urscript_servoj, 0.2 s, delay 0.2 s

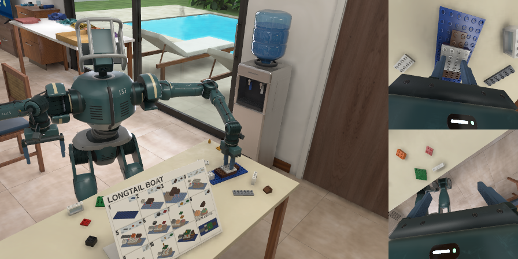R joints 104 74 -80 126 107 -106 54, 330 -302 268, 1 1 -100, 0 -100 -1, 110. L joints 57 87 -74 96 87 -73 105, 365 514 48, 0 1 -100, 99 10 0, 35. Torso joints 324. Base. Camera 1513 -333 967, -78 43 -46, 46 89 6
servoj([1.8092, 1.2995, -1.3968, 2.1984, 1.8695, -1.8486, 0.9465]) # right
rq_move(0) # right
servoj([0.9868, 1.5240, -1.2958, 1.6683, 1.5102, -1.2687, 1.8248]) # left
rq_move(173) # left
set_torso([0.324])
set_base([0.000, 0.000, 0.0000])

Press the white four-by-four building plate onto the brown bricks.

servoj([1.8129, 1.2966, -1.3941, 2.1947, 1.8739, -1.8538, 0.9473]) # right
servoj([0.9898, 1.5270, -1.2894, 1.6775, 1.5098, -1.2841, 1.8309]) # left
rq_move(172) # left
set_torso([0.322])
set_base([0.000, 0.000, -0.0002])
